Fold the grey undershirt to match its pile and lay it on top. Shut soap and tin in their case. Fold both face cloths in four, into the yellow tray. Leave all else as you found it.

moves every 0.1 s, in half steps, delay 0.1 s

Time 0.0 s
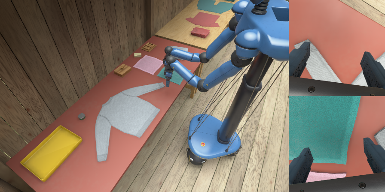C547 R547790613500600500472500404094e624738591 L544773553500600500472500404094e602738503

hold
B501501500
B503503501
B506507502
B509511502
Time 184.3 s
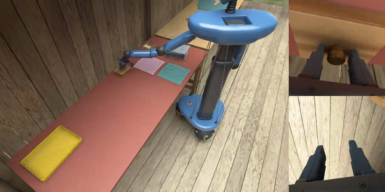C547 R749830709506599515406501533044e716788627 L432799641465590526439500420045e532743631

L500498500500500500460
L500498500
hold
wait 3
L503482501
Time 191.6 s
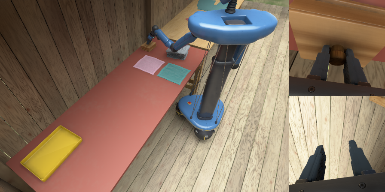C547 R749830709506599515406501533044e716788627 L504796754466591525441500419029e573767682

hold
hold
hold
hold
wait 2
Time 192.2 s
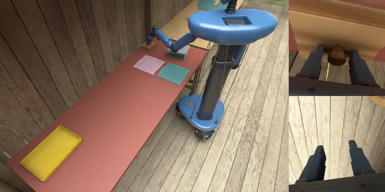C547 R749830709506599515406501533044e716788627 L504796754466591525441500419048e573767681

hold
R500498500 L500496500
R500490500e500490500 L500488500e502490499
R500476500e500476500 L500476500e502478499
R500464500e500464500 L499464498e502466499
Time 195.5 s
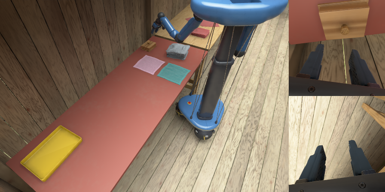C547 R741790709505599515400504504044e716751626 L522760749469592526420490441048e582738676

R473490498499470498500 L566506478489534502500
R473490498501470497500 L566506478489534502500
R473490498501470497500 L566506478490534503500
R475490497499470498500 L566506478490532503497
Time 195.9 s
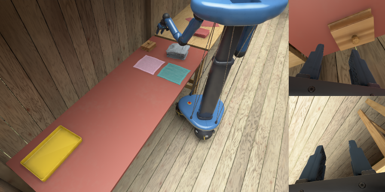C547 R735788708503599515402506481044e716751624 L537761745473593526408483464048e589743670

R475490497498472497500 L566506478490532503500
R475492497500472496497 L565508477490534503500
R474492495501472497497 L564508475490534503500
R474490495499474498500 L564508475490534503500
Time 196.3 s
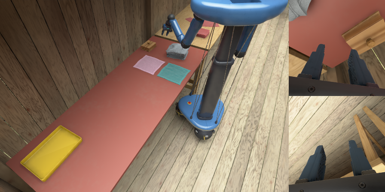C547 R730786707503599515409509460044e717751623 L551763740476594526403478490045e596746663

R474490495499474498497 L564508475490534503500
R476492496501472497500 L563508473490534503500
R476492496501474497500 L563508473493534504500
R475492494501474497500 L563508473492534502500
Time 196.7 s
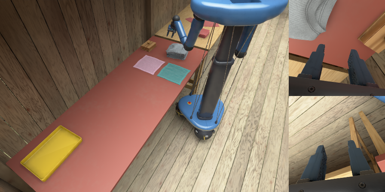C547 R724784706502599516419511442041e717751621 L566764734480595525405475517045e602749656

R476494491500474496500 L562508471492534502500
R474494492500474496500 L562508471492534502500
R475492494499476498500 L564510470492532502500
R475492494499476498500 L564510470493534504497
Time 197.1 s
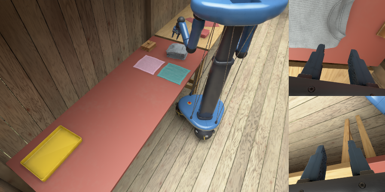C547 R718783705502599516433513427041e718750620 L580766728484596524413475543045e607751648

R477494493501476497500 L562510471493534504500
R476494491501476497500 L562512471492534502500
R476492491501476497500 L562512471494534501500
R476492491501476497500 L561512470494534501500
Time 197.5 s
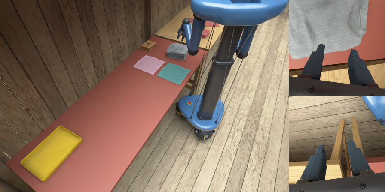C547 R713781703501599516448514416041e720750619 L594769721487597523428475565042e610752640

R475494490501478497500 L561512470494534501500
R475496490501478497500 L563512469494536501500
R476494491501478497500 L563514469494536501500
R476494491501478497500 L563514469497534502500
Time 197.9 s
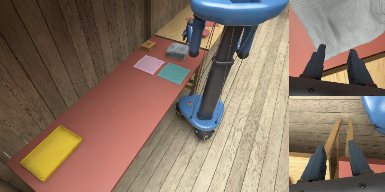C547 R708780701501599517464516408041e721750618 L608772714491597521449477583042e610751632

R475494490500478496500 L563514469497534502500
R475494490500478496500 L562514467496536500500
R475496490501478497500 L561514465496536500500
R477496488501478497500 L559516466496534500500
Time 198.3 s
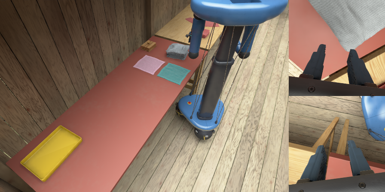C547 R702779699501599517480517403041e723750618 L622775707495598520473479594042e608751625

R479496489501480497500 L557516467496532500500
R480496491499484498500 L552512471496530500500
R483496492499488498500 L542510477497524499500
R489496493500490500500 L530508484497516499500
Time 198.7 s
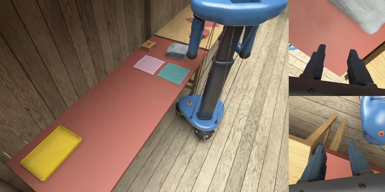C547 R697778697501598517494517402041e725750618 L634778700498598518496482598042e604750622

R495498496500494500500 L515504491499510498500
hold
L500500500500500500500
hold
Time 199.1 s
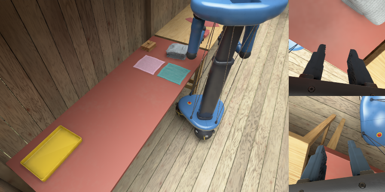C547 R696778696500598517498517402041e726750617 L636779699500598518502482598042e603750622

B500500501
B498501508
B495504520
R497500499 B491507535
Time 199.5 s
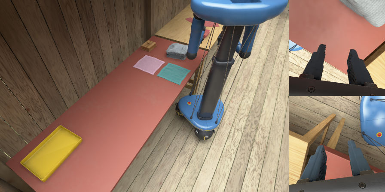C547 R695778696500599517499517401041e725750618 L635779698499598518500482598042e603750621

B488509548
B485510559
B484511566
B483512570
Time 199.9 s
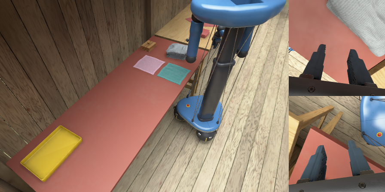C547 R677778694497599517515517403041e721750621 L618779687497598517485482597042e599750608

B483512571
B483511569
B484510564
B486510556
